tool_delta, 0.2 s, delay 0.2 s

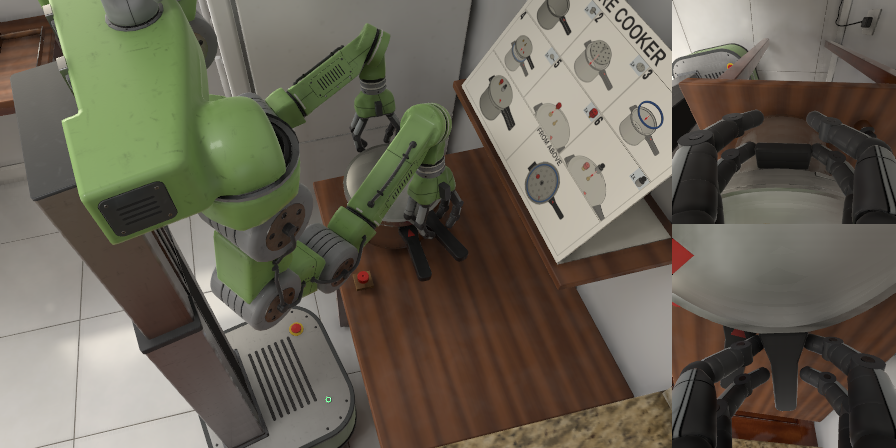R 162 976 672, 13 97 -20, 84 -1 54, 35, tips 18 -25 147, 18 26 146, -18 24 146, -18 -23 146. L 51 1009 939, 5 97 -25, 98 0 22, 40, tips 18 29 147, 18 -27 146, -18 -36 147, -18 36 147. Base. Camera 1911, -4 82 57, 100 5 0

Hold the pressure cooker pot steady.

R505463499509500535485t500530486i500458478m500461481r500537482 L500500500500500500503t500501500i500498500m500514499r500486499 B500500500
